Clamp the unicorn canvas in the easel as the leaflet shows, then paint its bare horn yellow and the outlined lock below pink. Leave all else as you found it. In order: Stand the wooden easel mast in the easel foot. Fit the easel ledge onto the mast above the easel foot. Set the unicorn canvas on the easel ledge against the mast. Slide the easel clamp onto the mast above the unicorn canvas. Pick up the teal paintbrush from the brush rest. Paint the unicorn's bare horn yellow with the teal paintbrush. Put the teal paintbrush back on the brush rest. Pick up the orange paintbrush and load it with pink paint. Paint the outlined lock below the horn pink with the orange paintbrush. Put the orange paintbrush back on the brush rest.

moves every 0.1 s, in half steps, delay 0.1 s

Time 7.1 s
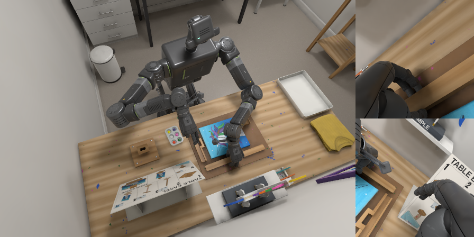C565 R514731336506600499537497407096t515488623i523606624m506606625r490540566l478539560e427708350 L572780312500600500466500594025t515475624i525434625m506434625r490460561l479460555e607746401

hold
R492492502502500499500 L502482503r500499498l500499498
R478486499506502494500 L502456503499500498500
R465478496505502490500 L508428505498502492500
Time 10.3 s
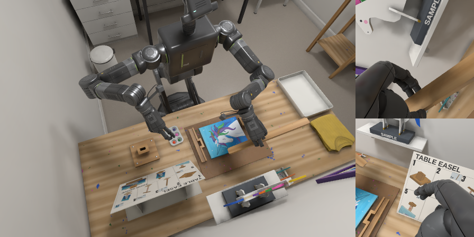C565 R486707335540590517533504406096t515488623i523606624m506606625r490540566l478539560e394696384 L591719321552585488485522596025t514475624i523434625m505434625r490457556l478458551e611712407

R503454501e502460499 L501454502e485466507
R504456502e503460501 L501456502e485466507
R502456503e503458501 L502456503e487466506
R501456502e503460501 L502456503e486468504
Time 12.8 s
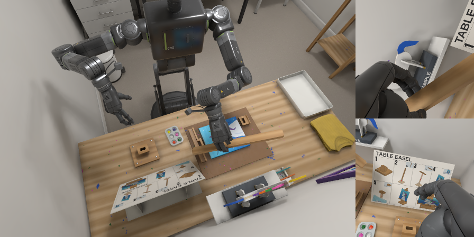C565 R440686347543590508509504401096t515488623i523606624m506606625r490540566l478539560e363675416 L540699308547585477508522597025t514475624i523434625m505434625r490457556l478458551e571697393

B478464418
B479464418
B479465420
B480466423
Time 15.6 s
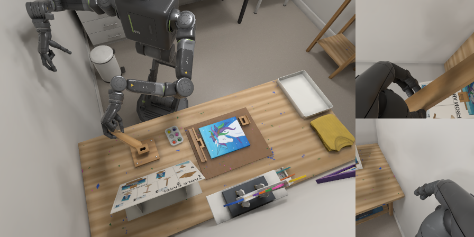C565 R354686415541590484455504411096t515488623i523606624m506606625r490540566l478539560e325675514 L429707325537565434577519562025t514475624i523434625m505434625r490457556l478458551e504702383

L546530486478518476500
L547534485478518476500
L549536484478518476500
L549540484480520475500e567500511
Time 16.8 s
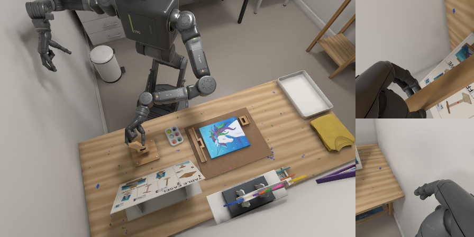C565 R353686415541590484455504411096t515488623i523606624m506606625r490540566l478539560e325675514 L449723317532526409594500534025t514475624i523434625m505434625r490457556l478458551e532705388

hold
L504494500
hold
hold
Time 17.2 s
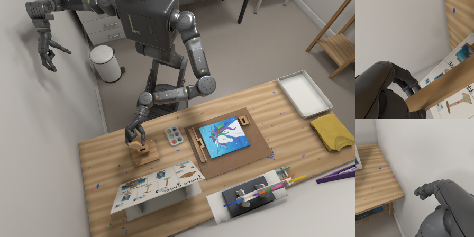C565 R353686415541590484455504411096t515488623i523606624m506606625r490540566l478539560e325675514 L450723317532526409594500534025t514475624i523434625m505434625r490457556l478458551e532705388

L503498501
hold
Lt505460482
L502508503
L501524506497500499500
L501534509
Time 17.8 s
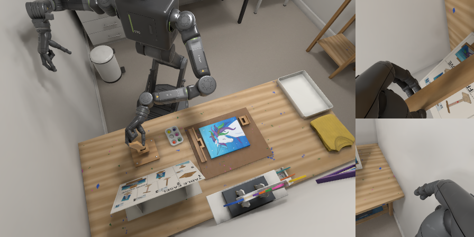C565 R353686415541590484455504411096t515488623i523606624m506606625r490540566l478539560e325675514 L450725317533525409594500534025t514475624i523434625m505434625r490457556l478458551e532706388

L501530509
L501522509
L500522507
L501528509
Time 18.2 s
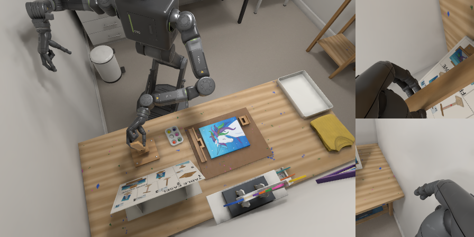C565 R353686415541590484455504411096t515488623i523606624m506606625r490540566l478539560e325675514 L449730318533525409594501534025t514475624i523434625m505434625r490457556l478458551e532708389

L499538510
L498546513
L497548514
L500538512
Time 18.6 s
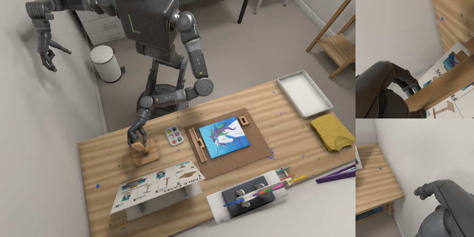C565 R353686415541590484455504411096t515488623i523606624m506606625r490540566l478539560e325675514 L449738320533525409594501534025t514475624i523434625m505434625r490457556l478458551e531712391

L501520509
hold
hold
L503498501500500500500
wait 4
L503498501
hold
hold
Lt505462484i498521493
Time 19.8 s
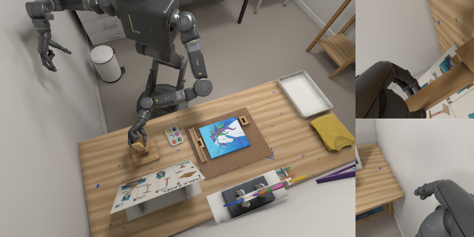C565 R353686415541590484455504411096t515488623i523606624m506606625r490540566l478539560e325675514 L448741321532524409594501534026t514475624i523434625m505434625r490457556l478458551e530715393

Lt502481495i500510498m500509497
Lt499500500i500500499m500501500
Lt500501500i500499500m500499500
Lt500501500i499499500m500499500
Lt500501499i499498500m500498499
Lt500502500i500497500m500497500
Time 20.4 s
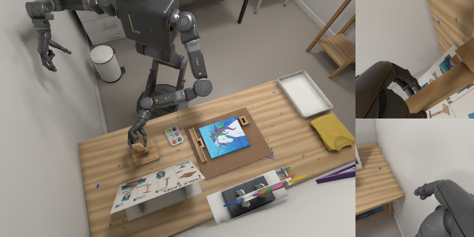C565 R353686415541590484455504411096t515488623i523606624m506606625r490540566l478539560e325675514 L448742321532524409594501534031t514477624i523432626m505432626r490457556l478458551e530715393

Lt500508500i500491500m500491500r500500503l500501501
Lt501507500i501492500m500491500r500501504l500502505
Lm501495500r500504505l500501504
Lt501501500i501499500r500502505l500500504
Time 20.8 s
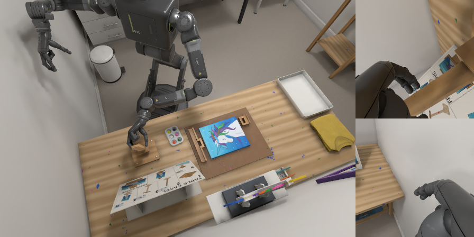C565 R353686415541590484455504411096t515488623i523606624m506606625r490540566l478539560e325675514 L448742321533524409594501534046t515484624i523423626m505423625r490458560l478460554e530715393

L495494522r500500504l501501504
L483486557r500499503l501501504
L480486564r500500502
L491492536
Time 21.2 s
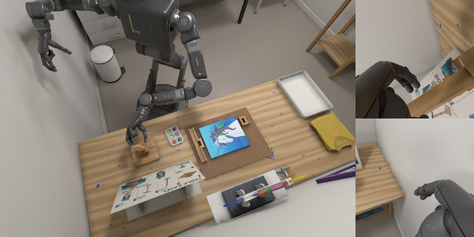C565 R353686415541590484455504411096t515488623i523606624m506606625r490540566l478539560e325675514 L446740328532524408594501533046t515484624i524423626m506423625r490459565l479461559e530716393

L501496509r500500501
Lr500500501
L503498498503500501500
hold
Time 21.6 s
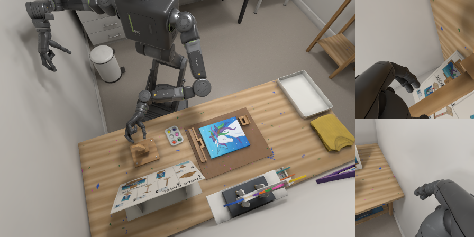C565 R353686415541590484455504411096t515488623i523606624m506606625r490540566l478539560e325675514 L445740331533524409594501534046t515484624i524423626m506423625r490459566l479461559e529717394

L502498499500500500500
hold
hold
hold
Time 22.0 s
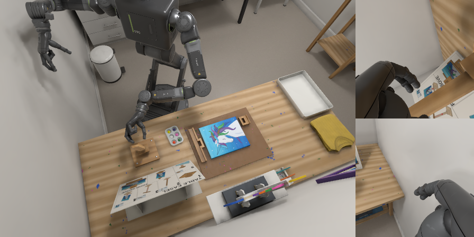C565 R353686415541590484455504411096t515488623i523606624m506606625r490540566l478539560e325675514 L445740330533525409594500534046t515484624i524423626m506423625r490460566l479461559e529717394

hold
L501500502
hold
L501500502
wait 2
L505506509494510490500t500502500i500497500m500497500
L507512515488520479500
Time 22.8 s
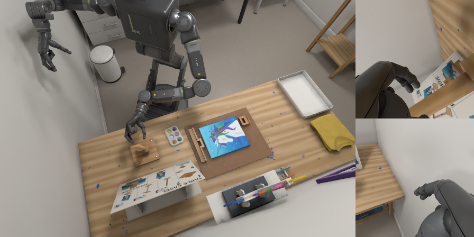C565 R353686415541590484455504411096t515488623i523606624m506606625r490540566l478539560e325675514 L445740331531523408595499532047t515485624i524422626m506422625r490460566l479461559e530717394

L510516517486524473500t500505500i500495500m500495500
L512514516486524473500t500502500i500498500m500498500
L514512515485526476500t500505500i500495500m500495500
L514512515485528476500t500502500i500498500m500498500e539476499
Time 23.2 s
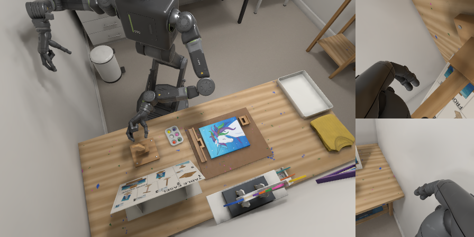C565 R353686415541590484455504411096t515488623i523606624m506606625r490540566l478539560e325675514 L446743334519510402597485518055t515488624i524418626m506418625r490460566l479461559e534715395

L517510513487530478500t500504500i500497500m500497500
L518508510489530478500
L518508510490530480500
L520508509490532480500
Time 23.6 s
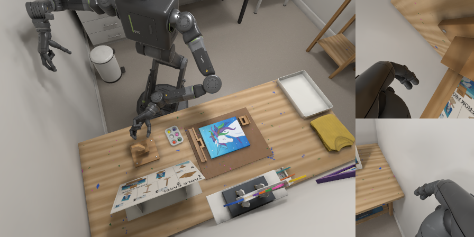C565 R353686415541590484455504411096t515488623i523606624m506606625r490540566l478539560e325675514 L448744336499500400596470499062t515492624i524415626m506415625r490460566l479461559e543710395

L521506508492532479500
L523504507492532479500
L523502507495534480500
L526502505496534482500
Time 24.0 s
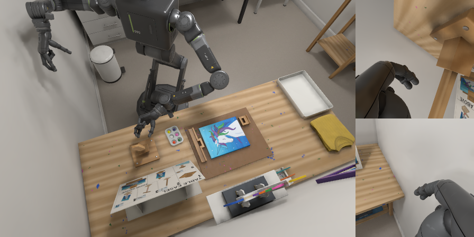C565 R353686415541590484455504411096t515488623i523606624m506606625r490540566l478539560e325675514 L451746338477496403588456481062t515492624i524415626m506415625r490460566l479461559e551704396

L528500504499534482500
L527500502500534481500
L529498501501534483500
L529500501503534482500
